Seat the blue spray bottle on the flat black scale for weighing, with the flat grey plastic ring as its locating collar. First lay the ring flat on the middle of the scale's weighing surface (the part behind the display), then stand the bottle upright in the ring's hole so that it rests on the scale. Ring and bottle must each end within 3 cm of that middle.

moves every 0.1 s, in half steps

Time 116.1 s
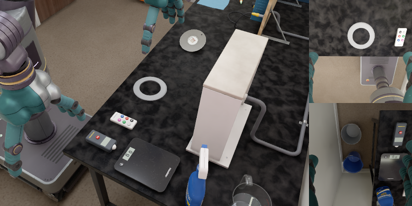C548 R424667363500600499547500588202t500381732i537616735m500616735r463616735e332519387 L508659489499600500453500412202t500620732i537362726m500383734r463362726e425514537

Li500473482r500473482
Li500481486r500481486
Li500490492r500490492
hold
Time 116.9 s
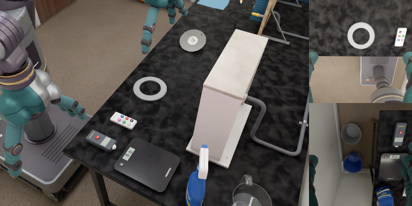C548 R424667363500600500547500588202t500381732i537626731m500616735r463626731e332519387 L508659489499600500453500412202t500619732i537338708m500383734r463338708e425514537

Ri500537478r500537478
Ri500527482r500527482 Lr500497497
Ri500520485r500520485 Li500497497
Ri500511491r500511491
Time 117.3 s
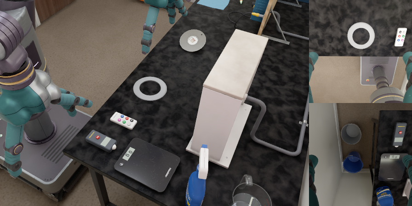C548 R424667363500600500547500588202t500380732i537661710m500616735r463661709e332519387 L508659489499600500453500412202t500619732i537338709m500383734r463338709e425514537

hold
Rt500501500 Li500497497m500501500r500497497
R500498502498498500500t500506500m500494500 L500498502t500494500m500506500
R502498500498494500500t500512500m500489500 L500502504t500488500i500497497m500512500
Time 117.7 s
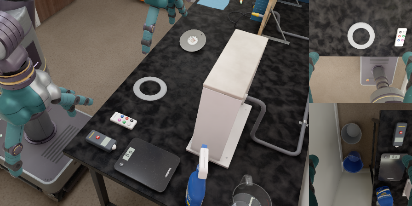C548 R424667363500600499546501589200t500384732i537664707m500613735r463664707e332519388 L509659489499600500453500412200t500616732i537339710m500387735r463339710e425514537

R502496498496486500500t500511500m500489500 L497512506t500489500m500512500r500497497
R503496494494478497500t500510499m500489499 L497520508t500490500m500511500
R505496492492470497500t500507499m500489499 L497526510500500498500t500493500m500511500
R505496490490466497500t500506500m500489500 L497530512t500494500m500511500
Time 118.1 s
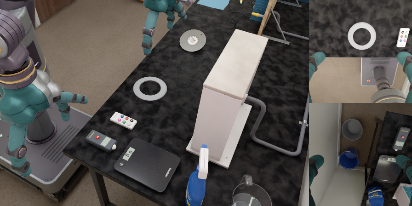C548 R425667362502600496532504595175t500396732i537664706m500599735r463664706e332519387 L508663490500600501453500412176t500605733i537340710m500401735r463340711e427515536

R505496490490464497500t500506500m500488500 L497534514t500494499m500511499
R505498490490464497500t500507500m500487500 L497534514t500493499m500511500
R505496490490464497500t500508500m500488500 L499534514500500498500t500492499m500512500
R505496490490466499500t500508500m500488500 L497532512t500492500m500513500
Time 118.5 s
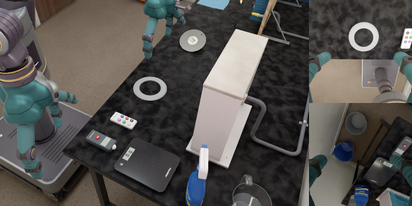C548 R427667358506599489500511599150t500404732i537664706m500583734r463664706e330519388 L508673493500600501453501412151t500596732i537340710m500417735r463340711e429517535

R505496488488466499500t500508500m500487500 L497532512t500491500m500512500
R507496491488464499500t500509500m500488500 L497534512502500498500t500491500m500512500
R507496491488464501500t500510500m500488500 L497534514t500491500m500512500
R505496488488466501500t500510500m500488500 L497534512t500491500m500512500
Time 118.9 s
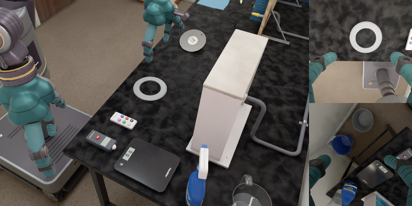C548 R429667356509598482473520594126t500414732i537664706m500568734r463664706e330518388 L508681495500600502453502412126t500586732i537340710m500432734r463340711e432520533

R505498490488466501500t500510500m500488500 L499534514500500498500t500490500m500512500
R505496490488466501500t500510500m500488500 L497534514t500489500m500512500
R505496490488466503500t500511500m500488500 L497532512500500498500t500489500m500512500
R505496488488466503500t500511500m500488500 L497534512t500489500m500512498
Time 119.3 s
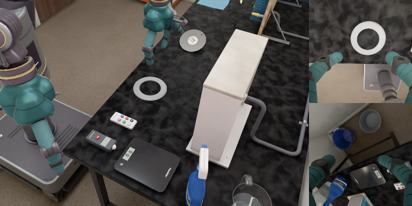C548 R430667353513596476448527581100t500425732i537664706m500554734r463664706e329518388 L507689497501600503453503412101t500575732i537340710m500446734r463340711e434523532

R505498490488466503500t500510500m500488500 L497534512500500498500t500490500m500512491
R505498490485466505500t500511500m500489500 L497534512t500489500m500511485
R505496490485466505500t500511500m500495500 L497532512500500498500t500488500m500512479
R507496491485466505500t500512500m500496500 L497534512502500498500t500488500m500504490
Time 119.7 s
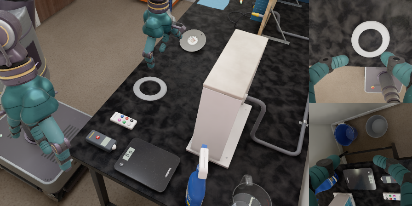C548 R432667350516594470428532561077t500437732i537664706m500543734r463664706e329518388 L507697500501600503453504412071t500562732i537340710m500462716r463340711e437526530

R505496488485466507500t500512500 L499534512t500488500m500503491
R505498490485466507500t500512499 L497534512t500488494
R505498490485468507500t500513499 L497534514500500498500t500488487
R505496490485468507500t500503499i500499501m500495499r500499501e505508490 L497532512t500489482
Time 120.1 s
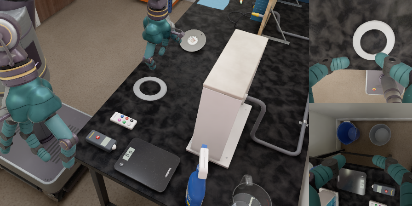C548 R434667347519591464413533536062t500451732i537664706m500541734r463664706e330518388 L507705502502600504453505412055t500547724i537340710m500464710r463340711e440530528

R505496488485468509500t500510498i500493506m500482496r500493506e505510490 L497532512t500490482
R505496488485468509500t500503500i500499500m500501500r500500499 L497534512t500491497i500498498m500507498r500498498
R507498491483468508500t500504501i500501499m500505501r500501499 L497536514502500498500t500502502i500496496m500500501r500496496
R507496491483468508500 L497534514t500501497m500499500
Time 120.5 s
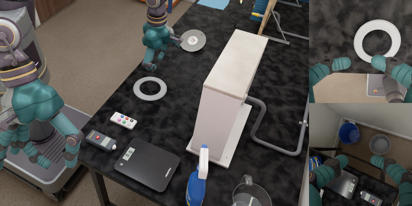C548 R436668344523588459405529509055t500455732i537663707m500539734r463663707e330518388 L507714504502600505453506412045t500539715i537341712m500466710r463342712e444535526

R505496490483468510500t500501501 L497532512t500498497i500496496m500503499r500496496e519526494
R505496488483470510500t500501500 L497532512t500500497i500494494m500498500r500494494e519528496
R505496490483470510500 L497534510500500498500t500500497r500496496e517528492
R505498490483470512500 L499534512i500496496m500497501r500496496
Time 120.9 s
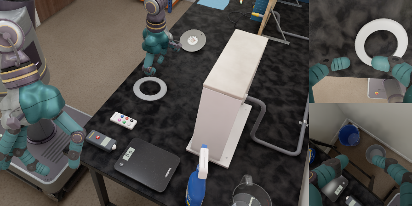C548 R437667341526585453404519482056t500456732i537664707m500540734r463664707e331519388 L506721506503600506453506412046t500539709i537342712m500464710r463343713e447540525

R505496488483470512500 L499534512
R507498489483470512500 L497538512r500496496
R505498490481472512500 L497540506500500498500i500496496r500496496
R505498490481472514500 L498542504i500492493r500496497
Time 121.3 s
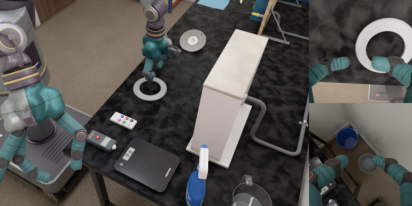C548 R439667339529580448409505458056t500456732i537664707m500540734r463664707e333519388 L506731508503600506453507412046t500539708i537345714m500464710r463346716e450546524

R505498490483474512500 L500540504
R505496492485476511500 L498538502
R503496494489482509500 L498528502i500494494r500494494
R500496496491490505500 L498518502r500494494
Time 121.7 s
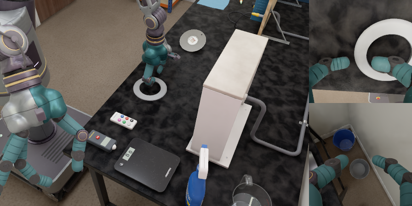C548 R440667337531577445418493443056t500456732i537664707m500540734r463664707e335520388 L506739509503600506453507412046t500539708i537339710m500464710r463343713e454553522

R500496498496496502500 L500506500i500496496r500494494
L498500500i500494494r500496497
R498496502500500500500 Li500494494r500492493
Li500494494r500494494
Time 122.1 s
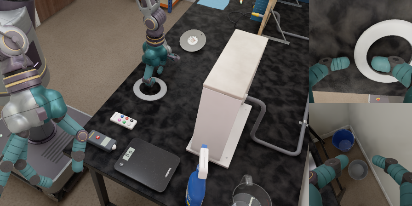C548 R440668336531577444419492442056t500456732i537664707m500540734r463664707e335520388 L506739508503600506453507412046t500539708i537340710m500464710r463340711e454553521

R498496502 L498498502r500495496
hold
hold
R496492502 L496494502
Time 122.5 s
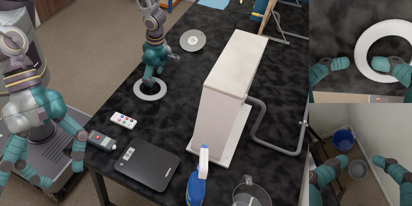C548 R440667336531577444419492443056t500456732i537664707m500540734r463664707e335520388 L506740508503600506453507412046t500539708i537340711m500464710r463336706e454553521

hold
L498496502
hold
R500498502
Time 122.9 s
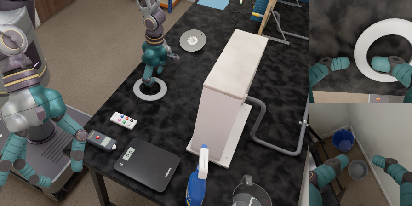C548 R440667336531577444419492442056t500456732i537664707m500540734r463664707e335520388 L506739509504600506453507412046t500539708i537340711m500464710r463336706e454553521

hold
L500500502
L502506504
L502508504502498500500
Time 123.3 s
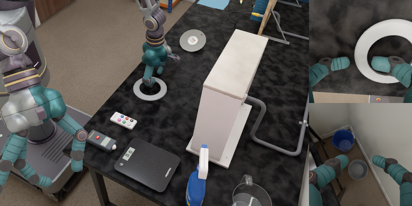C548 R440667336531577444419492443056t500456732i537664707m500540734r463664707e335520388 L506741509503600506453507412046t500539708i537340711m500464710r463336706e454554521

L502508502
L500508500
R498496502 L500508502
L500508502
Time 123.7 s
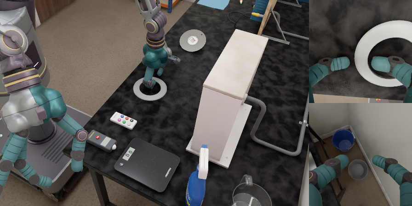C548 R440667336531577444419492443056t500456732i537664707m500540734r463664707e335520388 L507743509503600507454508412046t500539708i537340711m500464710r463336706e455556520

L500508502
L498496502
hold
Lt500501501
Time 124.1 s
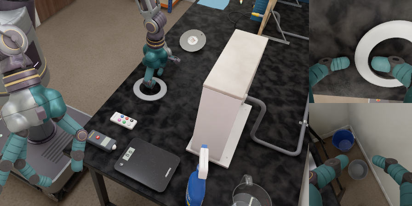C548 R440667336531577444419492443056t500456732i537664707m500540734r463664707e335520388 L507743509503600507454507412046t500539708i537340711m500464710r463336706e455557520

L500498500
hold
hold
Li500496496
Lt500496500m500505500
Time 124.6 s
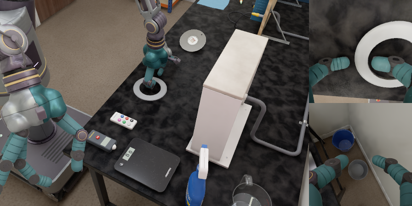C548 R440667336531577444419492443056t500456732i537664707m500540734r463664707e335520388 L507743509503600507454508412046t500539708i537340711m500464710r463336706e455557520

Lt500495500
Lt500495500
Lt500496500m500505500
Lt500497500m500505500
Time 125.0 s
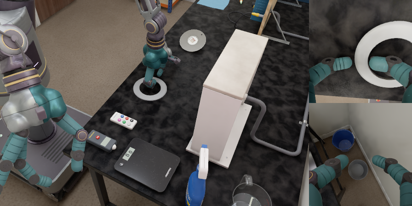C548 R440667336531577444419492443056t500456732i537664707m500540734r463664707e335520388 L507743509503600507454508412035t500534708i537342712m500470710r463336706e455557520

Lt500497500
Lt500497500m500505500
Lt500496500m500505500
Lt500496500
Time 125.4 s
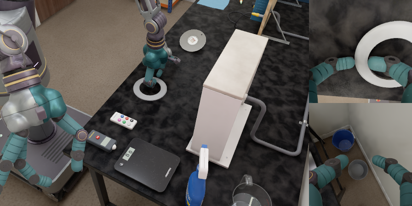C548 R440667336531577444419492443056t500456732i537664707m500540734r463664707e335520388 L507743509503600507454508412027t500531708i537342712m500475710r463336706e455557520

Lt500496500m500505500
Lt500496500m500505501
L498498502t500500499m500501499
Lt500494496i500497497m500511494r500506505
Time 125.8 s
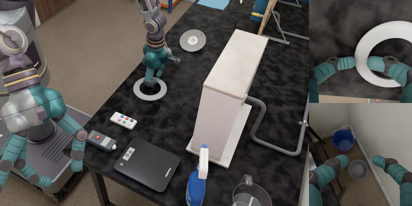C548 R440667336531577444419492443056t500456732i537664707m500540734r463664707e335520388 L507743509503600507454508412023t500529709i537342712m500477711r463336707e455557520

Lt500488493i500502501m500520488r500510508
Lt500484491i500507505m500526484r500510508
Li500508506r500510508
Lt500483491i500505504m500527484r500510507
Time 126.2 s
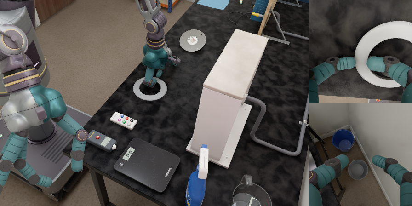C548 R440667336531577444419492443056t500456732i537664707m500540734r463664707e335520388 L507743509503600507454507412023t500529708i537356723m500477711r463348716e455557520

Li500502501r500510507
Lr500511507
Li500501500r500511507
Lr500511506
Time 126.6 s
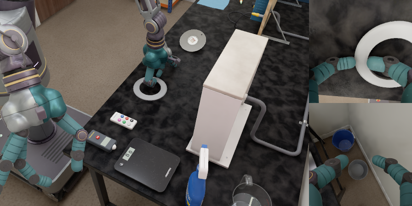C548 R440667336531577444419492443056t500456732i537664707m500540734r463664707e335520388 L507743509503600507454508412023t500528708i537361726m500477711r463361725e455557520

Lr500511506
Lr500511506
L498498498r500511506
L498496498
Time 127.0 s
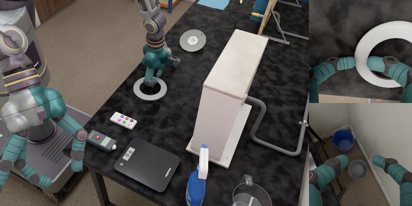C548 R440667336531577444419492443056t500456732i537664707m500540734r463664707e335520388 L507743509504600508454509412023t500528708i537364728m500477711r463367728e455556518

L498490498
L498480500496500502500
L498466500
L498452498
